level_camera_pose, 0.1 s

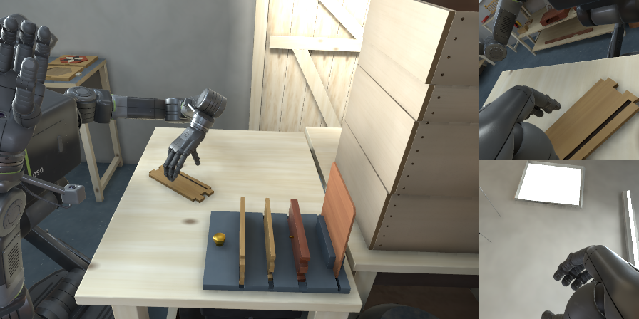R -234 109 399, 51 -82 -26, -19 -40 90, 44, tips 15 18 124, 21 76 125, 4 76 125, -12 77 122, -27 79 109. L -155 589 886, 1 100 0, 74 -1 67, 95, tips 15 9 124, 21 -99 126, 4 -102 126, -13 -103 121, -28 -102 103. Base. Camera 642, 2 53 85, 100 -4 0
R442527350551418474481460590044t500500500i500500500m500500500r500500500l500500500 L461647471501600500574499567095t500500500i500500500m500500500r500500500l500500500 B500500500

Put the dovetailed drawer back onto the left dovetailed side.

R442527349554420473477455587044 L463647470498600500570502571087t500493500i500501499m500505499r500506500l500501501
